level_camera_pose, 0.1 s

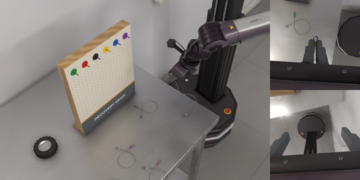R -105 498 1081, 0 100 0, -63 0 78, 110. L 103 867 818, -37 89 25, 62 3 78, 4. Camera 1045, -4 75 66, 100 5 0
R474625520500600500437500578110 L526717454463589525562503578004

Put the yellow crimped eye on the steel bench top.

L526728458476596517564503577000
